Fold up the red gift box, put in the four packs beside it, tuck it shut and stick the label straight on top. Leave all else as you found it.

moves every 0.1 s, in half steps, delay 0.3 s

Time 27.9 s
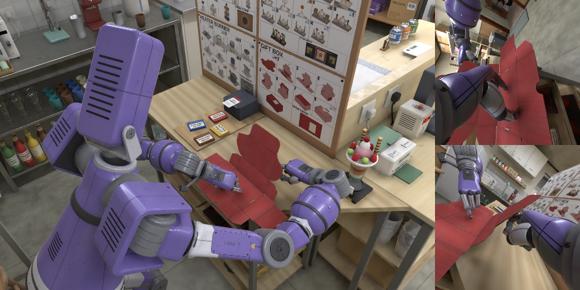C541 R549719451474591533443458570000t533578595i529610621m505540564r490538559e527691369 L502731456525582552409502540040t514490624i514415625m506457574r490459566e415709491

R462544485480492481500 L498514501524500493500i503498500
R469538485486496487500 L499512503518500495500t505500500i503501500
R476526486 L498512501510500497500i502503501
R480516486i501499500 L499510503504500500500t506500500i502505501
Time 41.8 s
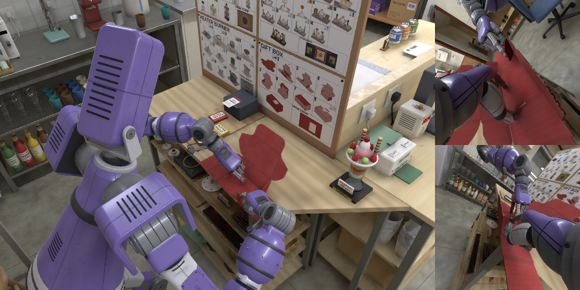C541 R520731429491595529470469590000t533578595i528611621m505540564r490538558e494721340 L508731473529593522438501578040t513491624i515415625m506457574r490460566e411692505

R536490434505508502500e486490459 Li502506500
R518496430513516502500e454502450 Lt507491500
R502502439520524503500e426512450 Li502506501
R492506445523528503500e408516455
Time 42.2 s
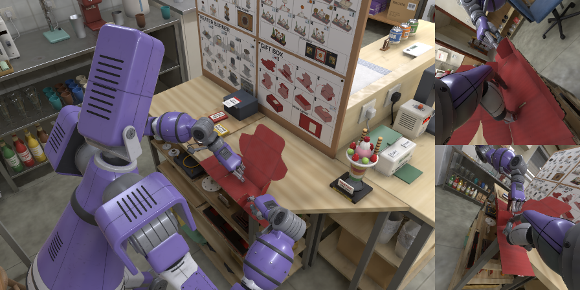C541 R528730419491595531473467591000t533578595i528610621m505540564r490538558e495718334 L508731473528593522438501578040t513491624i515415625m506457574r490460566e411692505

R490506446523528503500e401516466
R488514450524528502500 Lt507490500
R483522454527528503500 Li503506500
R481530462528526500500
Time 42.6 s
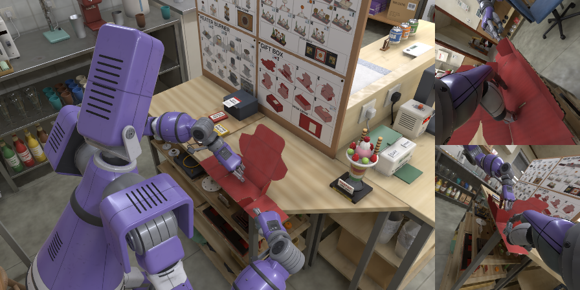C541 R527730407497588547491453588000t533578595i528610621m505540564r490538558e477721325 L508731473529593521438501578040t513491624i515415626m506457574r490460566e411692504

R480536468529524498500
R479536475526522497500e412502515 Lt507490500
R482532480522518499500e431494504 Lt507489500
R488524486515512498500e457492497
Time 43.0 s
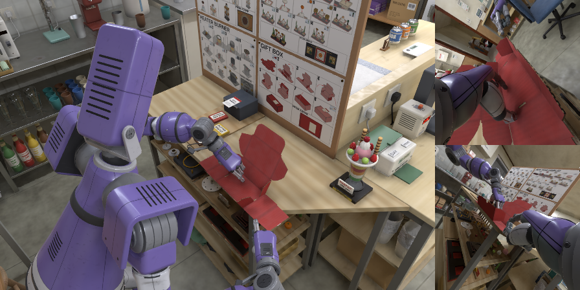C541 R523735399507577564507436576000t533578595i528610621m505540564r490538558e454724326 L508731473529593521438501578040t513491624i515415625m506457574r490460566e411692504

R493516492511508499500e476492495
R496508497e490494490
R500504500e499494487
R500502500500500500500e501494490 Li503507500
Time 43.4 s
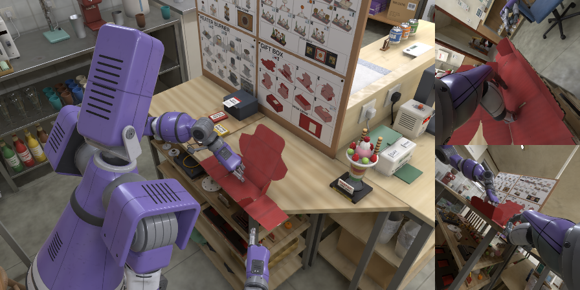C541 R521740396515568572513426566000t533578595i528610621m505540564r490538558e443722326 L508731473529593521438501578040t513491624i515415625m506457574r490460566e411692505

Lt507489500
hold
hold
Lt507488500
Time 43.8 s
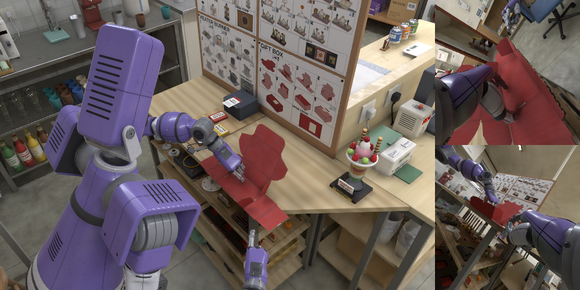C541 R520740396516567572513426566000t533578595i528610621m505540564r490538558e443721324 L508731473529593521438501578040t513491624i515415625m506457574r490460566e411692504

hold
R501500502
hold
R501500502 Li502508500
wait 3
Rt499495506i500499501m500499503
Rt497473523i498498502m500498519r500500502
Rt491444531i496497503m500523551r500501504 Lt507487499
Rt487429523i496496502m500554556r500501505
Rt485437506m501565537r500501504
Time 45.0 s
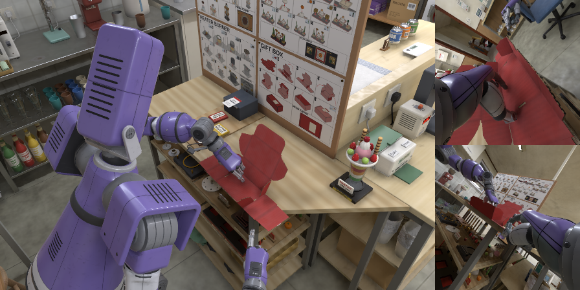C541 R520740396516567572513426566000t532571603i528609622m505538570r490538559e443721324 L508731473529593522438501578040t513491624i515415625m506457574r490460566e411692504

Rt490460497m501546511r500502504 Lt507488500
Rm501521500
Rt498493498 Li502509501
hold
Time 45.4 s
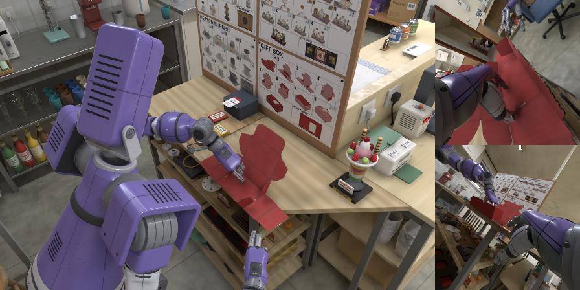C541 R520740396516567572513426566093t517495625i524605624m506600626r490539564e443721324 L508731473529593521438501578039t513490624i515415625m506457574r490460566e411692504

hold
R504508503503500501500
R506548506512504498500e505506509
R510584510522506494500e515512514 Lt507490500i503507500
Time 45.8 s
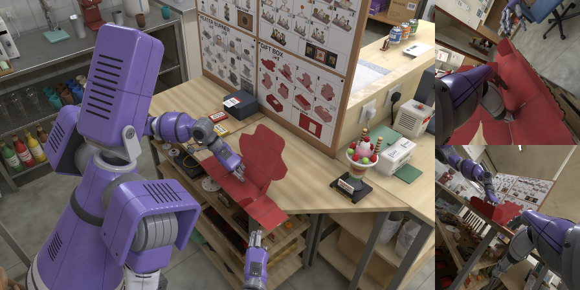C541 R520740396516567572513426566096t515488623i524605624m506606626r490540566e443721324 L508731473529593521438502578038t513489624i515416626m506457574r490460566e411692504

R517570527517506497500e528514514
R526530543508502498500e533514518 Li503507499
R525498545 Lt507491500
R521478537t500502501i500499501m500498500
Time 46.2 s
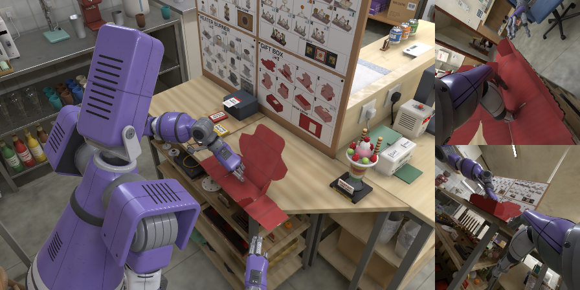C541 R522751399519558579514419556096t515488623i524605624m506607625r490540566e446723327 L508731473529593521438502578038t513489624i515416626m506457574r490460566e411692505

R511452524
R504434516498496501500t500502501i500494501m500497500
R504424516492484502500t500505501m500496500 Lt507492500i502505500
R507424521486474503500t500506501i500494501m500493500
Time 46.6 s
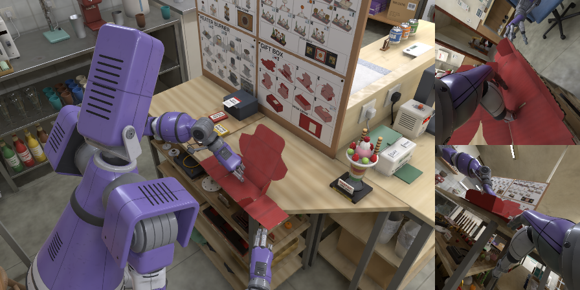C541 R526747406520557580513418556096t515489623i524605624m506605626r490540566e451725329 L508731473529593521438501578037t513489624i516417625m506457574r490460566e411692504

R510436522480470502500t500506500i500495500m500496500
R510450522478468501500t500505500i500495500m500496500e604466460 Lt507493500
R509458520478468501500t500504500m500496500e606462472 Li501504501
R506462519479468500500t500505500i500496500m500496500e602462486
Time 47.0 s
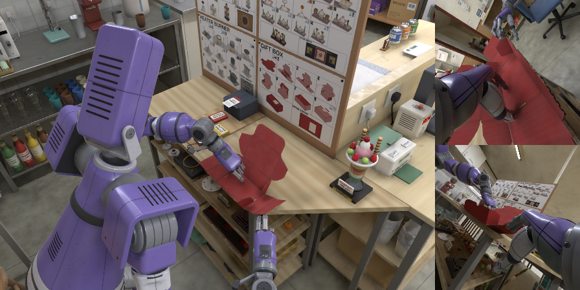C541 R527732410507565576504424565087t515496625i524597626m506598626r490540566e464720320 L508731473529593522438501578037t513489624i516417625m506457574r490460566e411692504

R508462523478468498500t500505500i500495500m500496500e599462497
R509466525475470496500t500505500m500496500e599460509 Lt507494500
R510468526474472494500t500501500i500501500m500500499 Li502503500
R509468527474472494500t500509500i499496500m500496499r500500499
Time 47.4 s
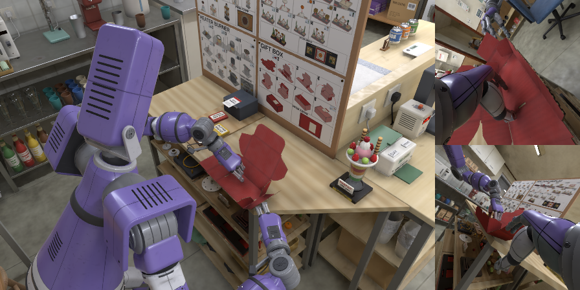C541 R527724414490576564487436575075t515502624i524591626m506593626r490540566e486712316 L508731473529593521438502578037t512489624i515417626m506457574r490460566e411692505

R508470530475472493500t501523499i499489500m500489499r500500497 Li502502500
R507470533476470490500t502537494i499480499m500482498 Lt507495500
R505472538478470489500t503540489i499477497m499478496r500500497
R504476539478472489500t499484501i501506500m500505501r500500503 Li502501501
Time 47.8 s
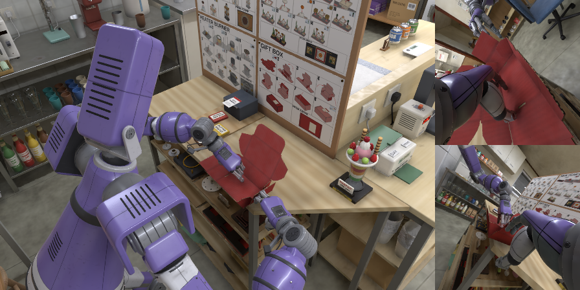C541 R528718419483588545468452582059t516512625i523586626m506586625r490540565e505704322 L508731473529593521438501578037t512489624i515417625m506457574r490460566e411692504

R498480545483476491500m500514503
R492486548489482492500m501519503 Lt507496501
R494492538493490495500i500504500m500511501
R496494525496494497500m500506500 Li501500500
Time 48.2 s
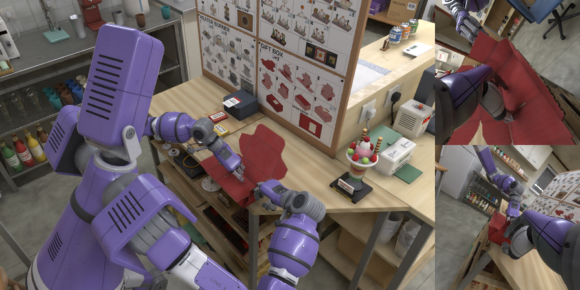C541 R529713426482594528449467579045t516521624i524580625m506580625r490540565e518699336 L508731473529593521438502578037t512489624i515417625m506457574r490460566e411692505

R500498512497496499500
R501500506m500500499 Lt507497500
R502502503m500498500 Li501499500
Rm500497500
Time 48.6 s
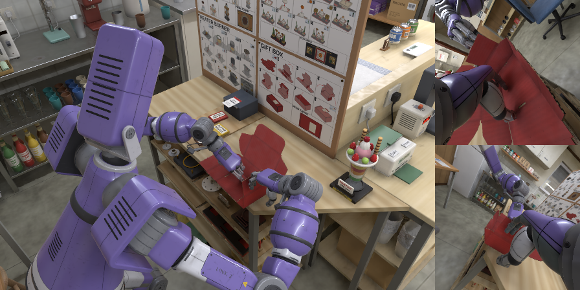C541 R527711431483596523443471577063t515509624i524584625m506590626r490540566e521699343 L508731473529593521438501578037t512489624i515417625m506457574r490460566e411692504

Rm500497500 Lt508498501
Rm500497500 Li502499501
Rm500497500 Li502498501
hold
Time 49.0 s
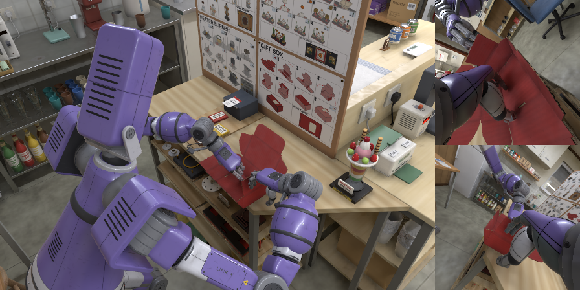C541 R527711431483596523443471577062t515509624i524584625m506587626r490540566e521699344 L508731473529593521438501578037t512489624i515417625m506457574r490460566e411692505

R508500493497500499500t500504500i500496500m500496500 Lt508499500
R525496470492500493500t500505500i500495500m500495500 Li501497500
R540488452487500489500i500495500m500495500
R541474447481500487500t500504500i500495500m500495500 Lt507500501
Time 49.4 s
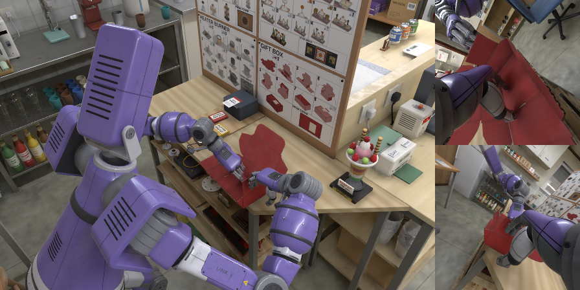C541 R528711431483596522443472577059t515510624i524583625m506584626r490540566e521698343 L508731473529593521438501578037t513489624i515417626m506457574r490460566e411692505

R525462467481500487500t500504500i500496500m500495500 Li502496500
R493456513484500488500t500504500 Lt508500501
R464462555486500492500i500498500
R448478582490500494500t500512498i499493499m500494498r500500498 Lt508501500i501495500
